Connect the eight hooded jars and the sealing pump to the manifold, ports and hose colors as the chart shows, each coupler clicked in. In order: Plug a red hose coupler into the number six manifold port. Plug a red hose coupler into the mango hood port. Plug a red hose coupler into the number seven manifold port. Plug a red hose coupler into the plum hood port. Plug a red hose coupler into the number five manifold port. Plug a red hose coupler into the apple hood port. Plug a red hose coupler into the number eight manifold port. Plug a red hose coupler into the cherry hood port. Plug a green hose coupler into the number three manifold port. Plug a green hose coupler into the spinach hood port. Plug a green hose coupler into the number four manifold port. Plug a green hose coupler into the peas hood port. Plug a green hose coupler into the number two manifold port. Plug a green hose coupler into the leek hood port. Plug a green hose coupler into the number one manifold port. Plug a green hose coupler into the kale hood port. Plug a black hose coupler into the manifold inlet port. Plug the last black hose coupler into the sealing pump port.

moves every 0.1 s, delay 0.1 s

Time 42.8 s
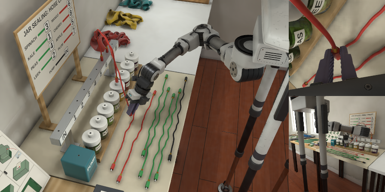C544 R486761500459590485570541558013e579698570

R506479562515494508500e541474510
R507480564516494508500e543476507
R507480564516494508500e544477505
R507479563515494508500e543479501
R507479563515494508500e543479499
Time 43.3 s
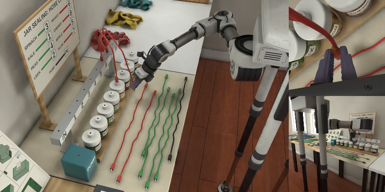C544 R490749535446584505556532576013e603684574

R507479563515494508500e539483496
R507479563515494508500e539486495
R507479563515495509500e535489493
R506479562515495509500e531491493
R502483557515495508500e521496495
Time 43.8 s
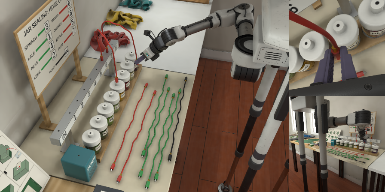C544 R494739566434573519544518588013e619677571

R496487550513495507500
R487497537510496505500
R480506524507497504500
R480508513505499503500
R485506506503500502500
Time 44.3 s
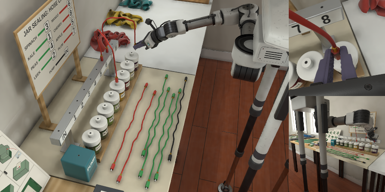C544 R489736590424559527535502594013e620681571

R492503502
hold
R500500500
hold
hold
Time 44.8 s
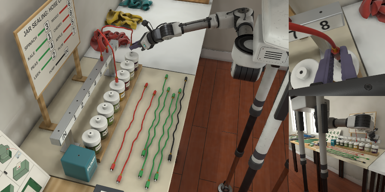C544 R486737591423558528535500594013e619683572

hold
hold
hold
hold
R500503500
R500506500
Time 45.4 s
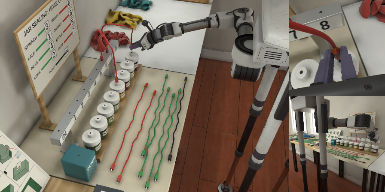C544 R486737591423558528535500594013e619683572

R500509500
R500511500
R500512500
R501512500
R500513500e499507500
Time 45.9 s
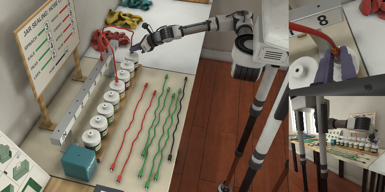C544 R486741591423557528535500594013e619689572

R500514501e497503500
hold
hold
R500504500
R500500500
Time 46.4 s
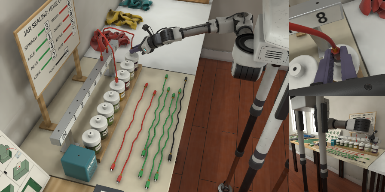C544 R486742591422556528534500594013e619689572

hold
R500499500
hold
hold
R500497500500500500513
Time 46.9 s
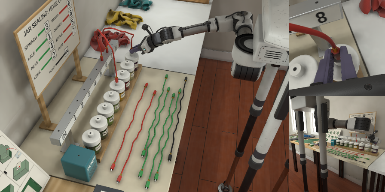C544 R486742591423558528535500594013e619688572

hold
hold
hold
hold
hold
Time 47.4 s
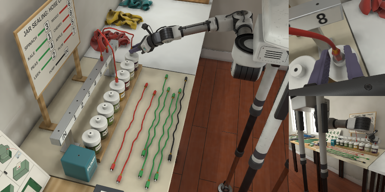C544 R486742591423558528535500594026e619687572

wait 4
R500502500
hold
R500501501
hold
hold
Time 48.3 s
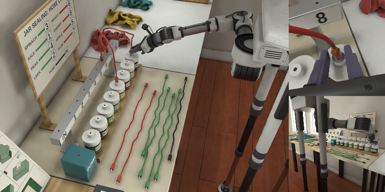C544 R486742591423558528535500594026e619687572

R501500499
R506499497
R513498495501500500500
R521496492503499498500
R526496489505499496500
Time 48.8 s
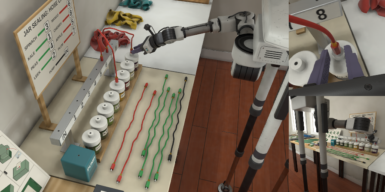C544 R491741589424558529534498594026e624687571

R522500487510498491500e511483497
R515505488515496487500e495476501
R507508488518495483500e480472504
R504509489519495481500
R504512489518495479500
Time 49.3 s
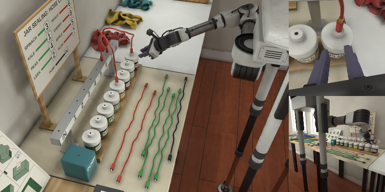C544 R499744582437566541523465591026e620675571

R503511489518495477500
R503510488516495476500
R504510488515496476500
R505511488513496475500
R505511488512496474500e452489494
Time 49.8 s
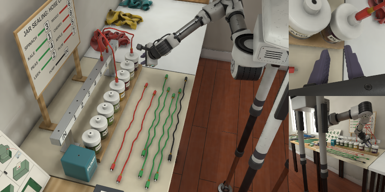C544 R501750576464574557491436577026e596662571

R505510487510495473500e457499495
R504510486509494473500
R504511487507494473500
R504510487506493473500e463506491
R504509487504492473500e469514493
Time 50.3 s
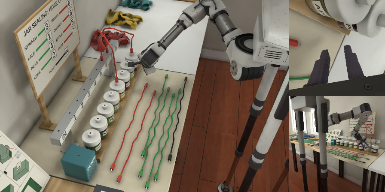C544 R504755569495574567450440562026e573662566

R505509487503491473500e469512491
R504509487502490474500e469506488
R503510487501488474500
R503510488501487475500
R502512489501487476500
